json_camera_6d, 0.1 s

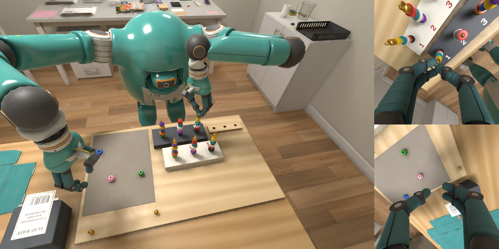R -265 132 477, -4 68 74, -23 71 -67, 22, tips 0 -21 146, 12 19 147, -12 19 147. L 47 -49 688, 7 73 68, -76 -40 52, 0, tips 0 6 145, 12 -7 147, -12 -4 146. Base. Camera 622, 5 -67 -74
{"right": {"position": [-0.265, 0.132, 0.477], "rotation": [0.972, 0.199, -0.124, -0.230, 0.710, -0.666], "gripper": 0.022, "thumb": [0.000, -0.021, 0.146], "index": [0.012, 0.019, 0.147], "middle": [-0.012, 0.019, 0.147]}, "left": {"position": [0.047, -0.049, 0.688], "rotation": [-0.651, 0.548, -0.525, -0.755, -0.404, 0.516], "gripper": 0.000, "thumb": [0.000, 0.006, 0.145], "index": [0.012, -0.007, 0.147], "middle": [-0.012, -0.004, 0.146]}, "base": [0.000, 0.000, 0.000]}

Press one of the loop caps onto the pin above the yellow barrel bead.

{"right": {"position": [-0.227, 0.155, 0.490], "rotation": [0.970, 0.205, -0.128, -0.237, 0.708, -0.665], "gripper": 0.023, "thumb": [0.000, -0.020, 0.146], "index": [0.012, 0.019, 0.147], "middle": [-0.012, 0.019, 0.147]}, "left": {"position": [0.047, -0.049, 0.687], "rotation": [-0.651, 0.548, -0.525, -0.755, -0.405, 0.515], "gripper": 0.000, "thumb": [0.000, 0.008, 0.145], "index": [0.012, -0.009, 0.147], "middle": [-0.012, -0.006, 0.146]}, "base": [0.000, 0.000, 0.000]}
